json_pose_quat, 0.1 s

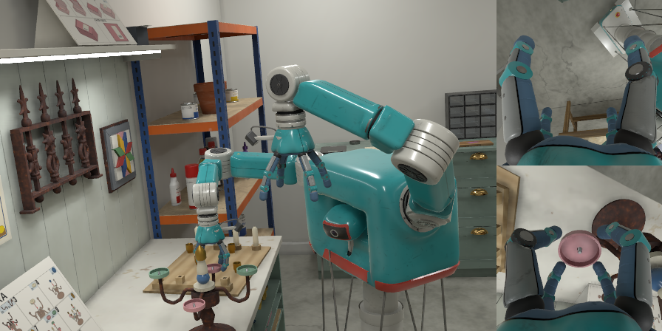R 418 -232 165, 2 3 -100, 85 53 3, 62, tips 0 -37 123, 38 0 123, 0 38 123, -37 0 123. L 384 274 490, 0 0 -100, 0 -100 0, 126, tips 0 73 123, 73 0 123, 0 -73 123, -73 0 123. Base. Camera 891 1271 774, -37 -91 -20, -91 39 -9
{"right": {"position": [0.418, -0.232, 0.165], "rotation": [0.002, 0.484, 0.875, 0.016], "gripper": 0.062, "thumb": [0.000, -0.037, 0.123], "index": [0.038, 0.000, 0.123], "middle": [0.000, 0.038, 0.123], "ring": [-0.037, 0.000, 0.123]}, "left": {"position": [0.384, 0.274, 0.490], "rotation": [0.000, 1.000, 0.000, 0.000], "gripper": 0.126, "thumb": [0.000, 0.073, 0.123], "index": [0.073, 0.000, 0.123], "middle": [0.000, -0.073, 0.123], "ring": [-0.073, 0.000, 0.123]}, "base": [0.000, 0.000, 0.000]}

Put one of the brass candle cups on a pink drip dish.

{"right": {"position": [0.415, -0.243, 0.191], "rotation": [0.003, 0.483, 0.875, 0.016], "gripper": 0.054, "thumb": [0.000, -0.031, 0.123], "index": [0.031, 0.000, 0.123], "middle": [0.000, 0.033, 0.123], "ring": [-0.033, 0.000, 0.123]}}
